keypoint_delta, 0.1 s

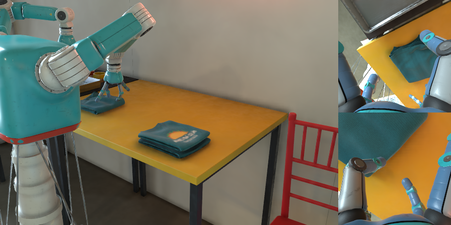R -254 466 1429, -10 99 8, 79 13 -61, 41, tips 0 -27 123, 95 0 110, 0 27 123, -94 0 110. L -491 337 1600, -6 100 0, 38 2 92, 100, tips 0 57 123, 96 0 108, 0 -56 123, -96 0 108. Base. Camera 534, 0 36 93, 100 1 0

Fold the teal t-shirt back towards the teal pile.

R488505510494497505501500500t500500500i501500498m500500500r498500498 L485496502491499510521503491t500500500i500500500m500500500r500500500 B500500500
